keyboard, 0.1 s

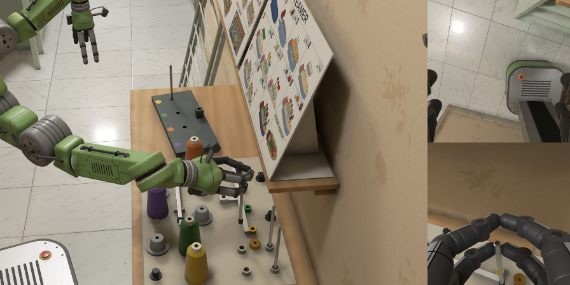R 84 931 1070, 82 40 41, 45 0 -89, 0, tips 18 -5 146, 18 8 146, -18 9 146, -18 -11 146. L -423 1016 1821, 0 100 0, 38 0 -92, 126, tips 18 74 147, 18 -74 147, -18 -74 147, -18 74 147. Base. Camera 1144, 1 61 79, 100 -1 0

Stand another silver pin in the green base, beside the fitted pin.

R> a3 r2 w23
